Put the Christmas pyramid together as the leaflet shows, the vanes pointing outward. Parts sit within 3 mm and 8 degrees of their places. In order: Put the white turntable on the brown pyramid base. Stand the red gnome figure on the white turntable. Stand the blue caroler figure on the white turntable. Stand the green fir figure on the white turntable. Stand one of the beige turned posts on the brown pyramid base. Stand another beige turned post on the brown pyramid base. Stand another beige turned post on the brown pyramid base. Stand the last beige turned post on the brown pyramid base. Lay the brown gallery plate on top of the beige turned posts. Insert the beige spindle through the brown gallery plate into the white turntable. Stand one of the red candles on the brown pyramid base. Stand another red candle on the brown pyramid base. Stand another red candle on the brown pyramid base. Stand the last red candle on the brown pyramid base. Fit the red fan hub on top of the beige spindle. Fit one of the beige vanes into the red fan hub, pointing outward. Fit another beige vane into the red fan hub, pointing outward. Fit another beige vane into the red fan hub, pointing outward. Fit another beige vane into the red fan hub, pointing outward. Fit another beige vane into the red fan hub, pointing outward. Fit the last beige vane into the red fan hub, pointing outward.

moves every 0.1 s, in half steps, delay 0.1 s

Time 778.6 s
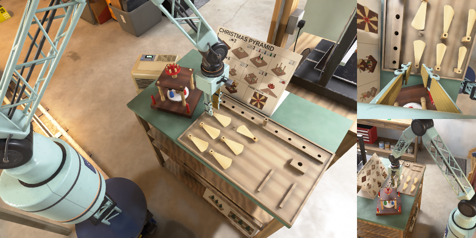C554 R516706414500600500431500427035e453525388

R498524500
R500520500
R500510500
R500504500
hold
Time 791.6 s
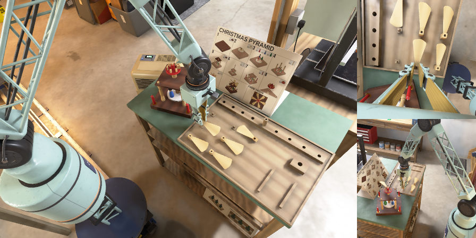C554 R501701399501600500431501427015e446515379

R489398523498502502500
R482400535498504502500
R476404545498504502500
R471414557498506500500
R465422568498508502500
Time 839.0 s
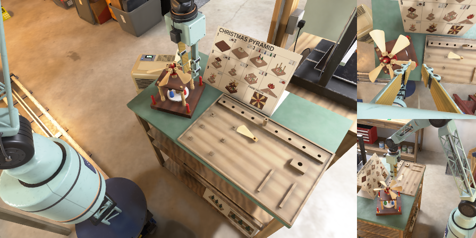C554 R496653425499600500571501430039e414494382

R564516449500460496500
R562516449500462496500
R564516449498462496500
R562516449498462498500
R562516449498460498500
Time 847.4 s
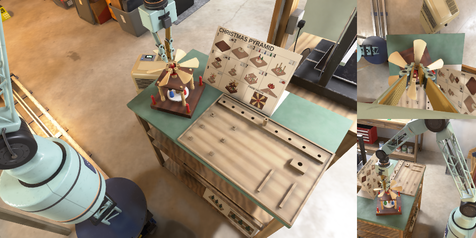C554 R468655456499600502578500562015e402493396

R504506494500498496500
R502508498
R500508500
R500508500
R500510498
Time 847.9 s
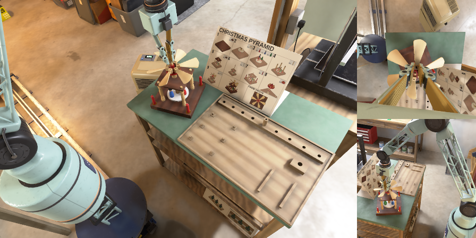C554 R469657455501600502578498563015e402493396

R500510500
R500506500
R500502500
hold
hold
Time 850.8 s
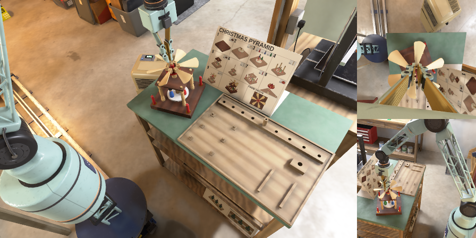C554 R468656456500600500578500563007e402493397

R500516500
R500516500
R500512500
R500508500
R500504500
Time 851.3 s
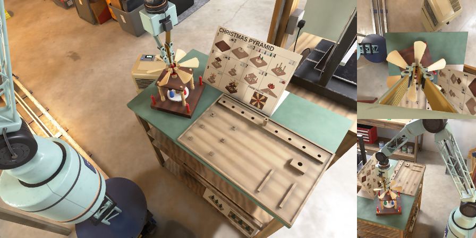C554 R468659456500600500578500563007e404495398

hold
hold
R500490500
R500474500
R500446500
R500424500500500500540
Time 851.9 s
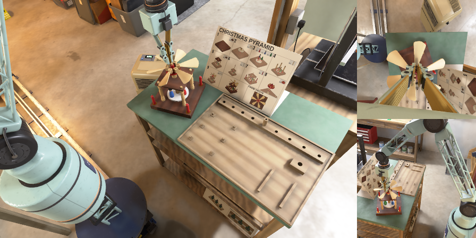C554 R468657456500600500578500563007e403494397

R498412502500500500540
R498412502500500500540
R496426504498500502540
R494446504498500502540
R494476510498500502540
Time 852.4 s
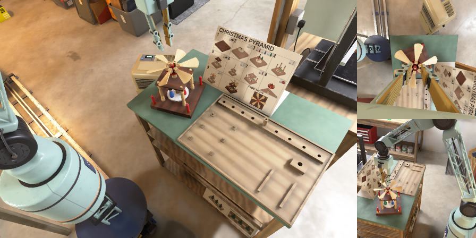C554 R468636456501600500578499563040e393487389

R490502510500500502540
R494518510500500500540
R498520504500500500540
R500510500500500500540
R500504500500500500538
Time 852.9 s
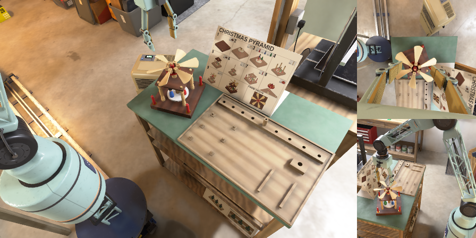C554 R466635458500600500578500563112e393487390

hold
hold
hold
R500500498
hold
hold
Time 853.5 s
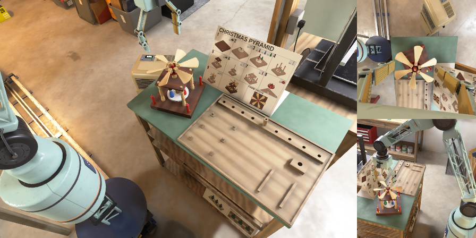C554 R466635458500600500578500563150e393487390

hold
hold
hold
hold
hold
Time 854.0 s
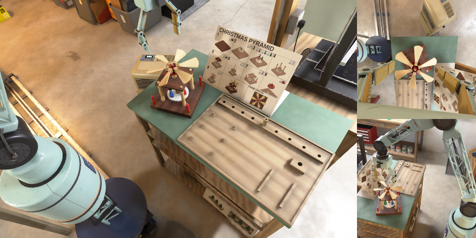C554 R466635458500600500578500563150e393487390

hold
hold
hold
hold
hold
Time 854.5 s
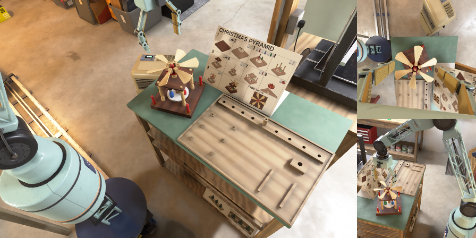C554 R466635458500600500578500563150e393487390

done
